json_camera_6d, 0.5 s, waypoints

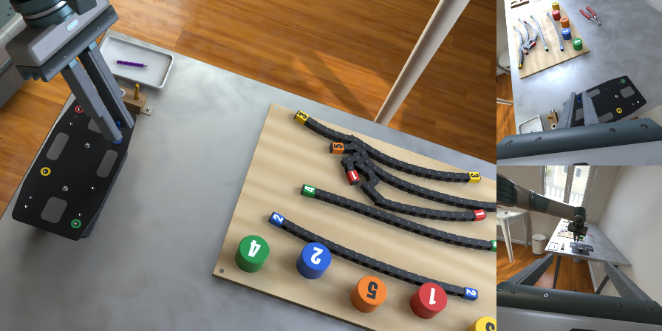R -570 -329 796, 80 58 18, -35 68 -65, 128. L -169 -52 904, 33 73 59, -52 67 -53, 15. Camera 839, 19 -52 -83
{"right": {"position": [-0.570, -0.329, 0.796], "rotation": [0.496, -0.453, -0.741, -0.349, 0.677, -0.648], "gripper": 0.128}, "left": {"position": [-0.169, -0.052, 0.904], "rotation": [0.787, 0.135, -0.602, -0.522, 0.666, -0.533], "gripper": 0.015}}

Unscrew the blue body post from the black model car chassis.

{"right": {"position": [-0.569, -0.329, 0.796], "rotation": [0.496, -0.454, -0.740, -0.349, 0.676, -0.649], "gripper": 0.128}, "left": {"position": [-0.169, -0.052, 0.907], "rotation": [0.371, 0.381, -0.847, -0.928, 0.177, -0.327], "gripper": 0.015}}
